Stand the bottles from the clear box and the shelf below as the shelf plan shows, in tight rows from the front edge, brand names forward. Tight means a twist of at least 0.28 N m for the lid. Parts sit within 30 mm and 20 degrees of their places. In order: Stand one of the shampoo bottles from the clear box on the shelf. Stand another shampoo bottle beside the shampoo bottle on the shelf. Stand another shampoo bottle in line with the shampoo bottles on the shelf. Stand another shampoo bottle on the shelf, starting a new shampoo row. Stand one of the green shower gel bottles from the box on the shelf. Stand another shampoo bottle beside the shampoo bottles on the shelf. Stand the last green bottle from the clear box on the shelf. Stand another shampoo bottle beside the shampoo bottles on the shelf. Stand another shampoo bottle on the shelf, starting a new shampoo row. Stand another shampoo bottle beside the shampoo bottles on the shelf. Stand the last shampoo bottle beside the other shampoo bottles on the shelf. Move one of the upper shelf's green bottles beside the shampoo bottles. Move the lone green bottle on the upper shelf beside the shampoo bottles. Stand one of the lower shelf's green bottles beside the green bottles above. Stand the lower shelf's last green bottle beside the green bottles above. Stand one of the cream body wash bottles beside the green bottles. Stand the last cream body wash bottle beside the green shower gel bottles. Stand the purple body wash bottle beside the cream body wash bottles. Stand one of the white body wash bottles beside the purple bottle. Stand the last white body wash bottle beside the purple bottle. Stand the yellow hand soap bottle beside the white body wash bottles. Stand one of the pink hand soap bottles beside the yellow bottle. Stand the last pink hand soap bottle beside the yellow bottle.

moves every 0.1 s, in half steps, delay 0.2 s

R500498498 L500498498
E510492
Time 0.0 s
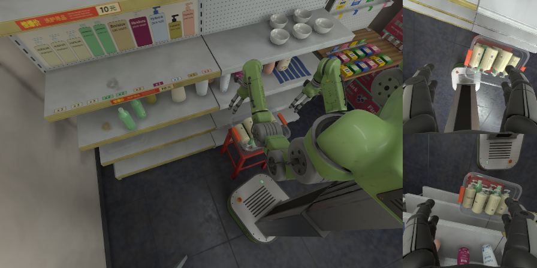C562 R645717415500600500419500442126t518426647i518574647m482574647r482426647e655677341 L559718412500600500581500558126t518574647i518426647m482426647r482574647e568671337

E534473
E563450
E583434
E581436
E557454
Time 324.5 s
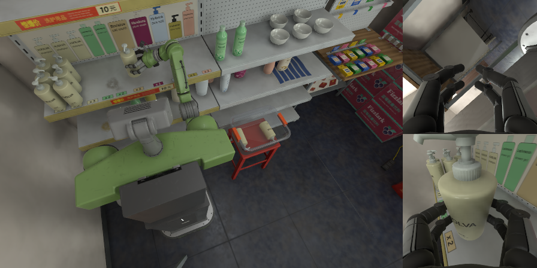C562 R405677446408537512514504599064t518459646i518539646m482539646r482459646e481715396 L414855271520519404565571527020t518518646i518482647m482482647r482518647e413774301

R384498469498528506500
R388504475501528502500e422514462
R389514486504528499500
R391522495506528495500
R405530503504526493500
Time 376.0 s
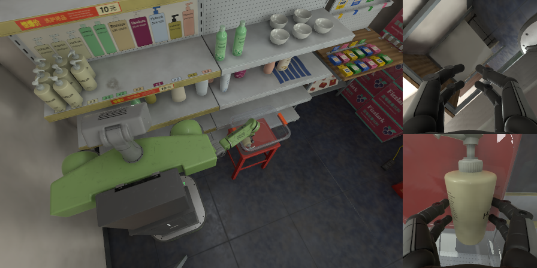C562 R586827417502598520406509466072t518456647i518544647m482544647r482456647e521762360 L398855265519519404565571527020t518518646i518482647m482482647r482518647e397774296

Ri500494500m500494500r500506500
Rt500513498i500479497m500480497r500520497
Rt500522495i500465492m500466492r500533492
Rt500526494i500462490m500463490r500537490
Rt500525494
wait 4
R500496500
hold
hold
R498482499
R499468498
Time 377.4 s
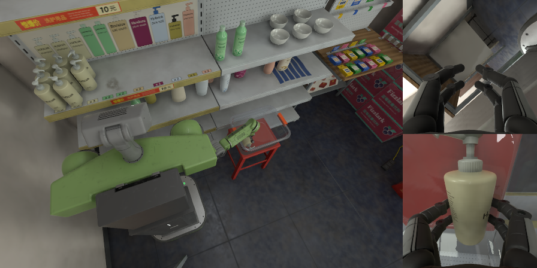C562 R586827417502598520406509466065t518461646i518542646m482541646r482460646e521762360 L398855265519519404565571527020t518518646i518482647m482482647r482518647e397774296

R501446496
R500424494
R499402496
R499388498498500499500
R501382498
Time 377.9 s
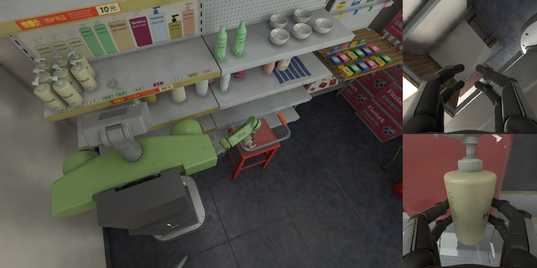C562 R586815417502598520406509466065t518461646i518542646m482541646r482460646e521760360 L398855265519519404565571527020t518518646i518482647m482482647r482518647e397774296

R501380498
R501382498
R502382499500502500500
R513378498497510495500
R527376500497522491500
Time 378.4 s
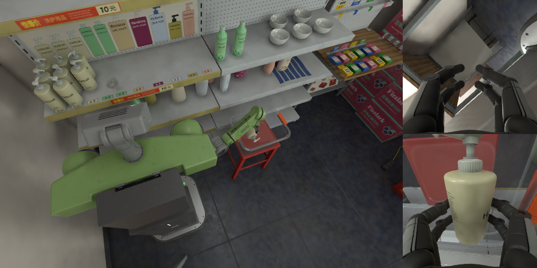C562 R586786416503598519406509467065t518461646i518542646m482541646r482460646e525750363 L398855265519519404565571527020t518518646i518482647m482482647r482518647e397774296

R543378502497536482500
R553380505499548477500e517434526
R550382508501556475500e512438529
R538380511505556475500e510444530
R524382518512556474500e504452530
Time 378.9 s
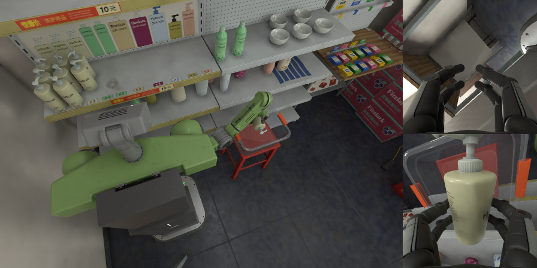C562 R596756417521597514403522495065t518461646i518542646m482541646r482460646e530733369 L398855265519519404565571527020t518518646i518482647m482482647r482518647e397773296

R515380521518554476500e499450531 Le503504490
R501384525521552477500e493452531
R490386528525552478500
R478390533531550480500
R468396538535548481500
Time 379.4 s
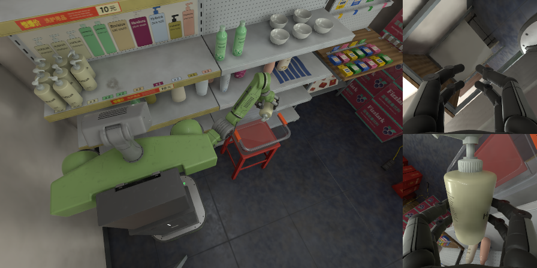C562 R602727423546588509419538545065t519461646i518542646m482541646r482460646e530721378 L398855265520519404565571527020t518518646i518482647m482482647r482518647e397774295

R456402541538544484500
R448406543541542487500
R439412544547540491500
R429418548548538491500
R419426549551534496500
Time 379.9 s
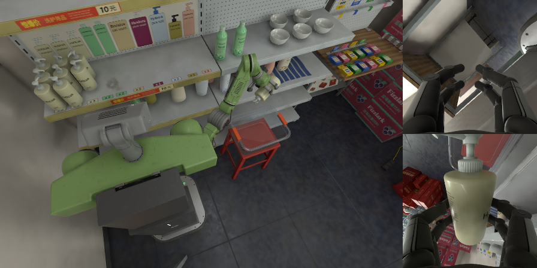C562 R592701434563576514452524584065t519461646i518542646m482541646r482460646e522711385 L398855265519519404565571527020t518518646i518482647m482482647r482518647e397774295

R417434546551528498500
R446458526534516500500
R479482506512506502500
hold
hold
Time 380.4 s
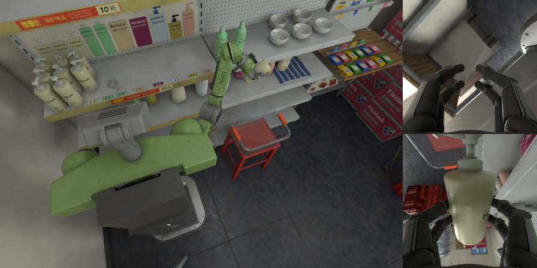C562 R576687445570567525474491596065t519461646i518542646m482541646r482460646e513707389 L398855266519519404565571527020t518518646i518482647m482482647r482518647e397774295

hold
hold
R495494494
R495496494
hold
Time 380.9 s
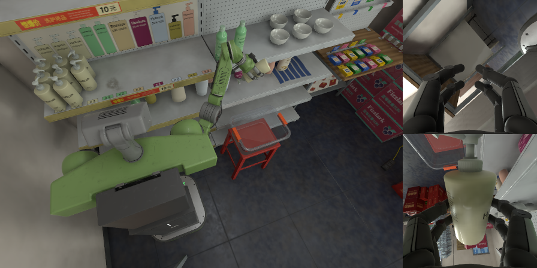C562 R576687445569568525474491596065t519461646i518542646m482541646r482460646e513707389 L398855265519519404565571527020t518518646i518482647m482482647r482518647e397774295

R497494495
hold
hold
R456476516522510502500
R414456537546520505500
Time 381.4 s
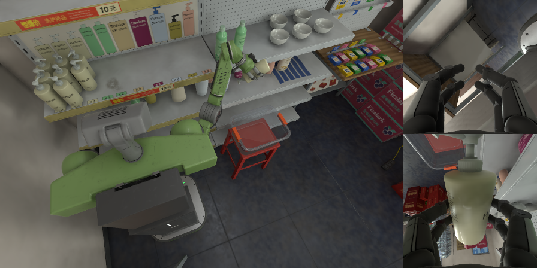C562 R576687445569568525474491596065t519461646i518542646m482541646r482460646e513707389 L398855265519519404565571527020t518518646i518482647m482482647r482518647e397774295

R388448546558524509500e442496520
R385452543557522513500
R384460539555518518500
R383466534556516523500
R379472529555514525500
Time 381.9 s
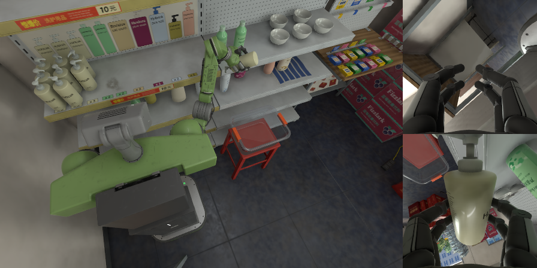C562 R553677455570560539492452587065t519461646i518541646m482540646r482460646e499706393 L398855266519519404565571527020t518518646i518482647m482482647r482518647e397774295

R374476525554512529500
R372478518554510531500
R373482512550510534500
R373486506549510538500
R372490502549508540500
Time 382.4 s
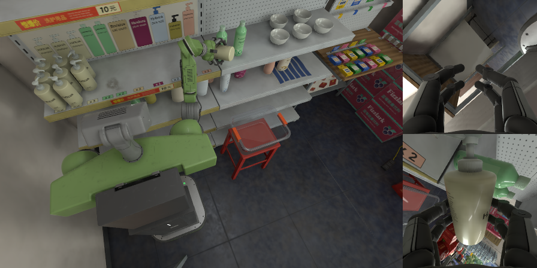C562 R521672463562552559518418554065t519461646i518541646m482540646r482459646e482707391 L398855265519519404565571527020t518518646i518482647m482482647r482518647e397774295

R374494496546508541500e440522484
R376496488543508544500e441522482
R378498481541508545500
R382500475538508547500
R384502470538508549500
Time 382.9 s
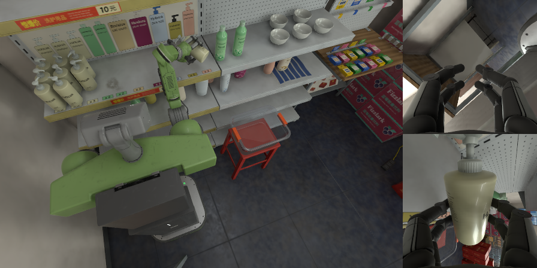C562 R487670464549544575553416515065t518460646i518541646m482540646r482459646e466712385 L398855266519519404565571527020t518518646i518482647m482482647r482518647e397774295

R387506464538510549500
R392512455536512548500
R394516450536512548500
R395520440536514548500
R398524430534516548500
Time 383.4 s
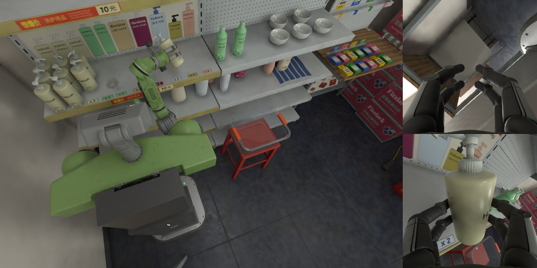C562 R457672455539536585583447484065t518461646i518541646m482540646r482459646e453720375 L398855265519519404565571527020t518518646i518482647m482482647r482518647e397774295

R403530419536518542500
R409534414535518536500
R423532421530514526500
R443526433524510518500
R470514460514506508500
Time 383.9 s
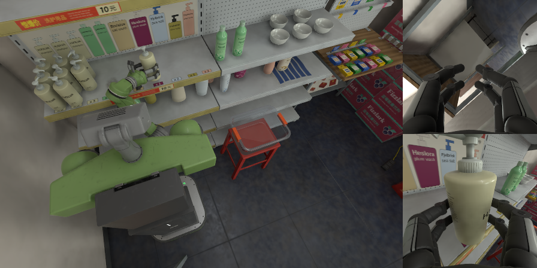C562 R431680436540523589592490461065t518461646i518541646m482540646r482459646e443731359 L398855265519519404565571527020t518518646i518482647m482482647r482518647e397774295

R492504485
hold
hold
hold
hold
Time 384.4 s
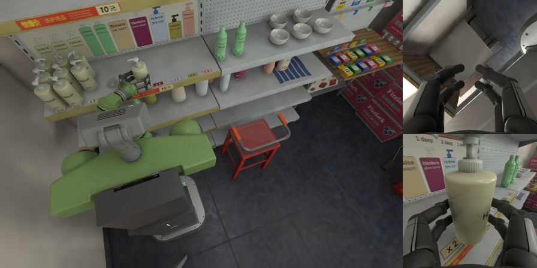C562 R425682429542517589591498458065t518461646i518541646m482540646r482460646e441733355 L398855265520519404565571527020t518518646i518482647m482482647r482518647e397774295

R504498499
R508498500
hold
hold
hold
R498506508
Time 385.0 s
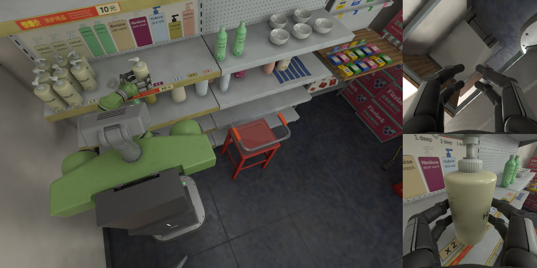C562 R426683429542517589591498458065t518461646i518541646m482540646r482460646e442733355 L398855265520519404565571527020t518518646i518482647m482482647r482518647e397774295

R491516522499500502500
R487524536498500501500
R486526540
R487522538
R488514532499500502500
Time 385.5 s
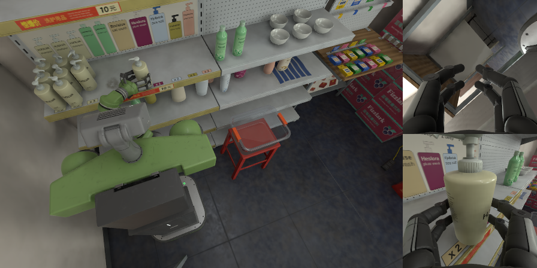C562 R423688436542519589591498458065t518461646i518541646m482540646r482460646e442734358 L398855265520519404565571527020t518518646i518482647m482482647r482518647e397774295

R491508524
R495506517500500500500
R498508508
R502506501
hold
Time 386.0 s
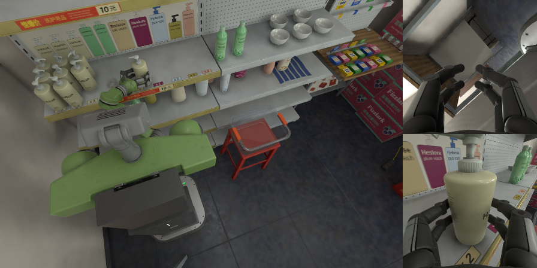C562 R420691443542519589590498457065t518461646i518541646m482540646r482460646e441734361 L398855265520519404565571527020t518518646i518482647m482482647r482518647e397774295

R503500497
hold
hold
R502496499
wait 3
R503498497t500515497i500477496m500477496r500523496
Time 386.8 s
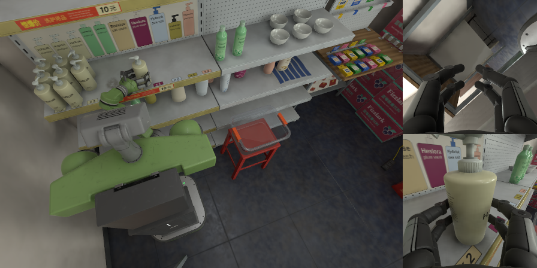C562 R420692443542519589590498457067t518459646i518542647m482541647r482458647e442734361 L398855265520519404565571527020t518518646i518482647m482482647r482518647e397774295

Rt500503500i500496500m500496500r500504500
Rt500499500i500501500m500501500r500499500
Rt500499500i500501500m500501500r500499500
R502500499t500499500i500502500m500502500r500499500
Rt500498500i500502500m500502500r500498500
Rt500493500i500507500m500507500r500493500
Rt500487500i500512500m500512500r500488500
Ri500509500r500490500
R502498499t500494500
Rt500499500
hold
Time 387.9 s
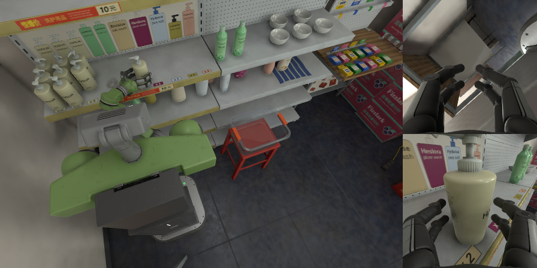C562 R420692443542519589590498457093t518445647i518554647m482554647r482446647e442735361 L398855265520519404565571527020t518518646i518482647m482482647r482518647e397774295

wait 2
R502500499500494500500
R505500497500480500500
R509500498501464502500
R511500497501450502500
R513498498501442502500
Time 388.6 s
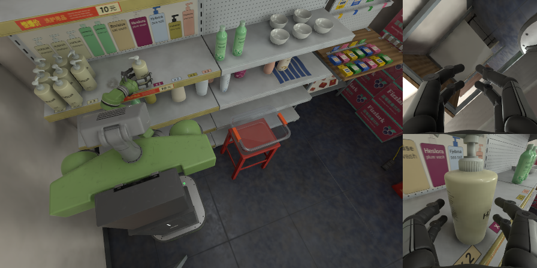C562 R420692443534519592594498466093t518445647i518555647m482555647r482445647e446738359 L398855265520519404566571527020t518518646i518482647m482482647r482518647e397774295

R513498498502440501500
R511498499502442501500
R508498500499446502500
R508498500499450502500
R508498500500454500500
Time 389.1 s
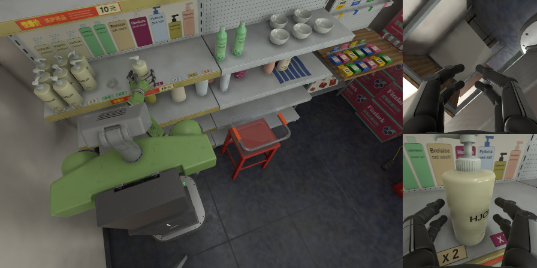C562 R421692443484518597599499516093t518445647i518555647m482555647r482445647e465746356 L398855265520519404565571527020t518518646i518482647m482482647r482518647e397774295

R506498500500458500500
R504500501499460502500
R504500501499462502500
R504500501500462500500
R503498503500462500500
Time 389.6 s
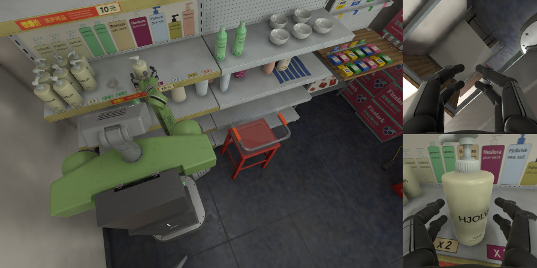C562 R422692443448518584585500553093t518445647i518555647m482555647r482445647e476746357 L398855265520519404565571527020t518518646i518482647m482482647r482518647e397774295

R503498503499462502500
R504498501499462502500
R504500501499460502500
R503500503500456500500
R503500505500454500500
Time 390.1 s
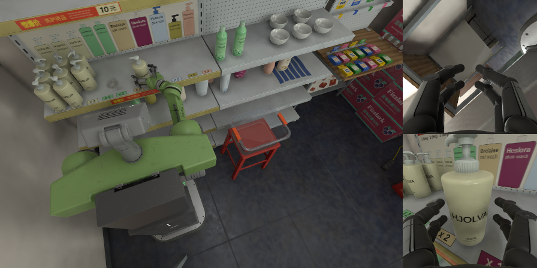C562 R422692443423518562563500578093t518445647i518555647m482555647r482445647e481743363 L398855265520519404565571527020t518518646i518482647m482482647r482518647e397774295

R503498505500452500500
R503498505499450502500
R501498502499448502500
R501498502500454500500
R501496502500466500500
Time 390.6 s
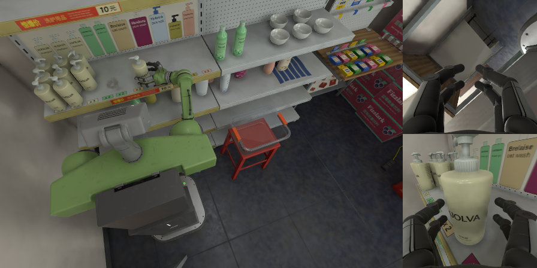C562 R423692444405518524525500597093t518445647i518555647m482555647r482445647e485736377 L398855265520519404565571527020t518518646i518482647m482482647r482518647e397774295

R501496498500482500500
hold
hold
hold
hold
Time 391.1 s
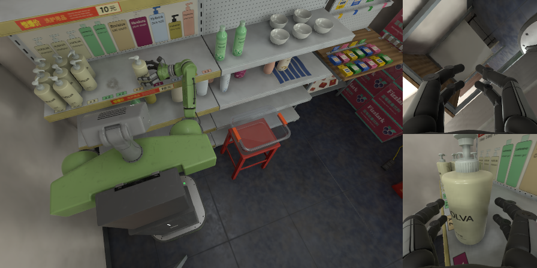C562 R423692444402518504504500600093t518445647i518555647m482555647r482445647e486731383 L398855265519519404565571527020t518518646i518482647m482482647r482518647e397774295

R500500500
R498500499
hold
hold
R499500498
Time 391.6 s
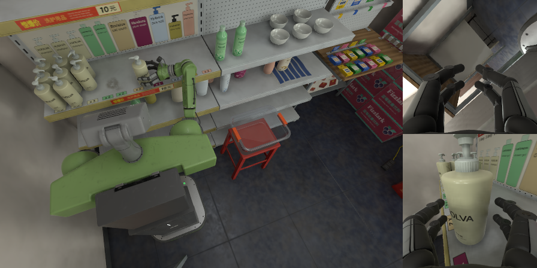C562 R422692444402518504504500600093t518445647i518555647m482555647r482445647e486731383 L398855265519519404565571527020t518518646i518482647m482482647r482518647e397774295

hold
Rt500503500i500498500m500498500r500502500
R501498498t500506500i500495500m500495500r500505500
hold
Ri500495500m500495500r500505500
Ri500495500m500495500r500505500
Rt500501500i500495500m500495500r500505500
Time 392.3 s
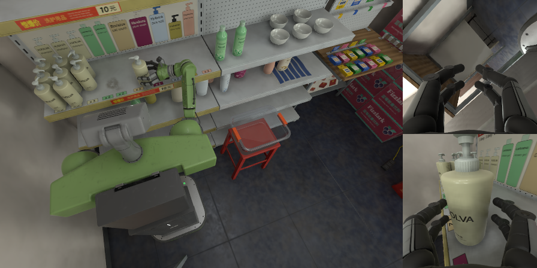C562 R422692444402518504504500600083t518451647i518550647m482550647r482450647e486731383 L398855265519519404565571527020t518518646i518482647m482482647r482518647e397774295

Rt500502500i500495500m500495500r500505500
Rt500503500i500495500m500495500r500505500
Rt500503500i500495500m500495500r500505500
Rt500503500i500495500m500495500r500505500
Rt500504500i500495500m500495500r500500501
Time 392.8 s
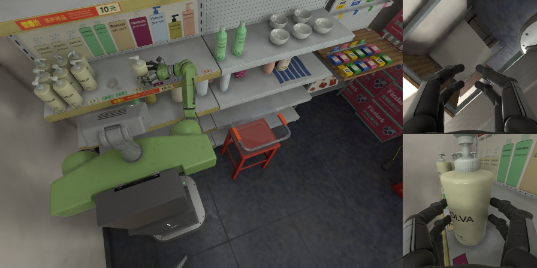C562 R422692444402518504504500600073t518454647i518542647m482543647r482456647e486731383 L398855265519519404565571527020t518518646i518482647m482482647r482518647e397774295

Rt500504500i500499500m500499500r500499500
Rt500501500r500501500
Rt500508500i500488499m500488499r500514499
Rt500518498i500473495m500473495r500528495
Rt500527494i500462489m500462489r500538490
hold
hold
Rt500525495
hold
R502498499
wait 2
R503486497
R501470496
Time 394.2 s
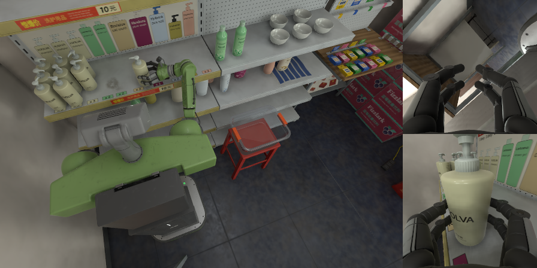C562 R422692444402518504504500600065t518458646i518539646m482539646r482458646e486731383 L398855265520519404565571527020t518518646i518482647m482482647r482518647e397774295

R494446492499504502500
R479428487498510499500
R452424478495520494500
R426432470495530490500
R409458461498534487500
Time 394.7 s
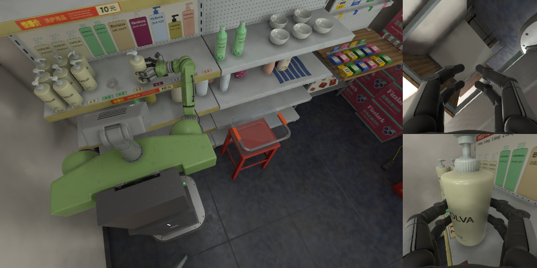C562 R420681443402519509509502600065t518458646i518539646m482540646r482458646e483725385 L398855266519519404565571527020t518518646i518482647m482482647r482518647e397774295

R405480453500534485500
R408494439503532490500
R412496424506528495500
R417496408506522502500
R421500401506518508500
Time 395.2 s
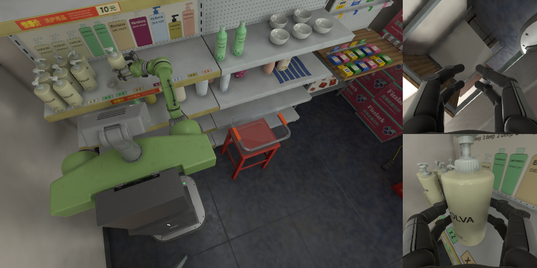C562 R396675433411529536537501593065t518458646i518539646m482540646r482458646e467724375 L398855265519519404565571527020t518518646i518482647m482482647r482518647e397774295

R427514401505516512500
R434532407504514514500
R446544423505512512500
R459544442504508507500
R478528468
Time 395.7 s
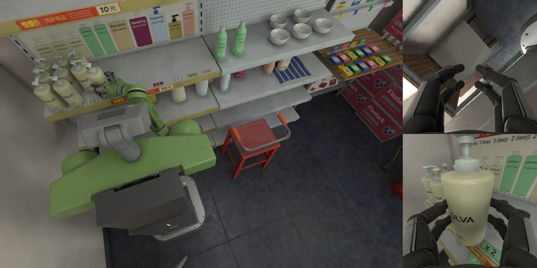C562 R376679409416520550552501586065t518458646i518539646m482539646r482458646e457737356 L398855265519519404565571527020t518518646i518482647m482482647r482518647e397774295

hold
R504498499
hold
R502496501
R489500507
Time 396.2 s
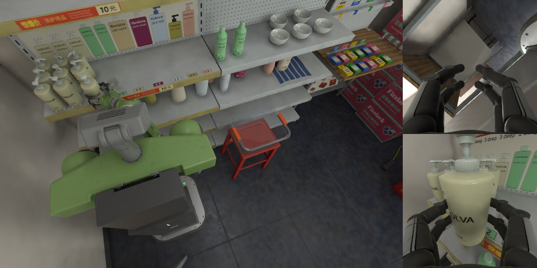C562 R372685404417518553554500584065t518458646i518539646m482539646r482458646e458740352 L398855265520519404565571527020t518518646i518482647m482482647r482518647e397774295

R477506514
R464510523499500498500
R459512527
R455512531498502499500
R456512529498502499500
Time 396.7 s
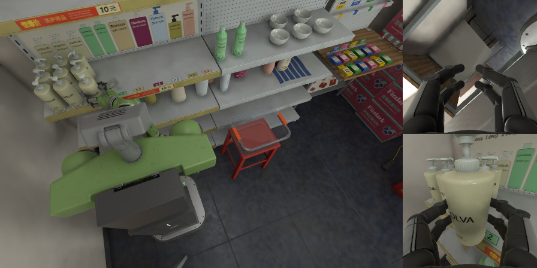C562 R366686408417519553554500584065t518458646i518539646m482539646r482458646e454739355 L398855265520519404565571527020t518518646i518482647m482482647r482518647e397774295

R462508524
R469506520
R477504514
R485504510500500500500
R493506504
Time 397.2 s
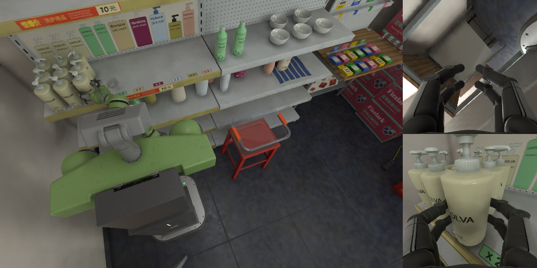C562 R355690415418521553554501584065t518458646i518539646m482539646r482458646e449737358 L398855265519519404565571527020t518518646i518482647m482482647r482518647e397774295

R498508499
hold
hold
hold
hold
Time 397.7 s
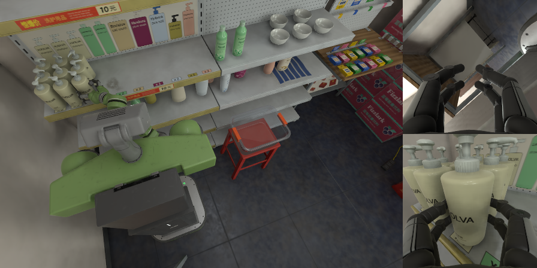C562 R353692416418521553554501584065t518458646i518539646m482539646r482458646e448737358 L398855265520519404565571527020t518518646i518482647m482482647r482518647e397774295

R502500501t500513499i500481497m500481497r500519498
Rt500501500i500500501m500500501r500501500
Rt500499500i500501500m500501500r500499500
R502500499t500499500i500501500m500501500r500499500
Rt500498500i500501500m500501500r500499500
Rt500498500i500502500m500502500r500498500
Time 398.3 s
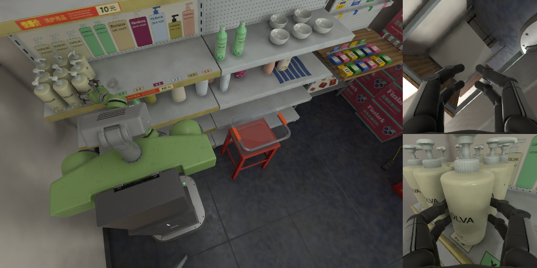C562 R353692416418520553554501584070t518456647i518541647m482542647r482456647e448737358 L398855265520519404565571527020t518518646i518482647m482482647r482518647e397774295

Rt500497500i500503500m500503500r500496500
Rt500498500r500497500
Rt500499500i500503500m500503500r500499500
hold
R511498493t500501500i500502500
R524496484
R539494474
R554494466
R569492456
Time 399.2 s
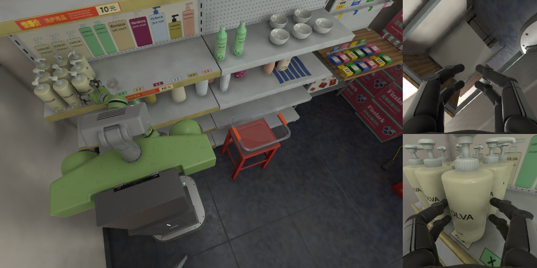C562 R356692414418521553554501584076t518454647i518546647m482546647r482453647e451739357 L398855265520519404565571527020t518518646i518482647m482482647r482518647e397774295

R584490448
R600488465497504495500
R612490502495508488500e540494499
R621490536493508481500e527486523
R622492553491508481500e517482541
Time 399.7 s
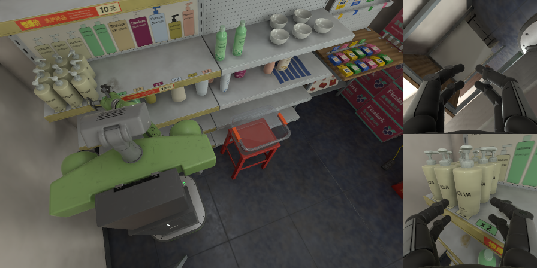C562 R377690405419522554556501583076t518454647i518546647m482546647r482453647e463741351 L398855265520519404565571527020t518518646i518482647m482482647r482518647e397774295

R622490559491510483500e518480551
R622492561494510484500e523482555
R622490561496510486500e533480558
R620490559498508487500e543478552
R621490557498508487500e550478548
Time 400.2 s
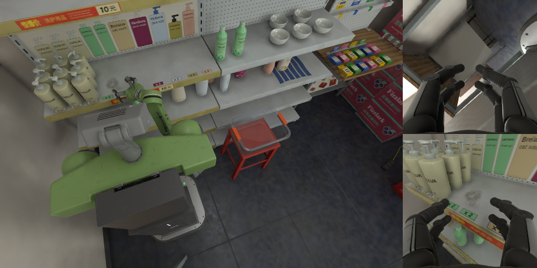C562 R408688419427537558561497579076t518454647i518546647m482546647r482453647e469738364 L398855265520519404565571527020t518518646i518482647m482482647r482518647e397774295

R621492555499508489500e556478544
R623492551499508489500e563478535
R626492546498508491500e566478530
R628494540498508491500e570478525
R629494536498508493500e571478521
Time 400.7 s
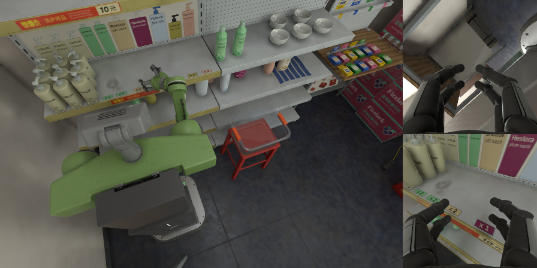C562 R440686433435544562566492575076t518454647i518546647m482546647r482453647e485732374 L398855265520519404565571527020t518518646i518482647m482482647r482518647e397774295

R628494534495506494500e573476513
R629496530e574476505 Le502504494
R630496526498504501500e573478501
R631496524497504503500e571478500
R629494528498502506500e567476499
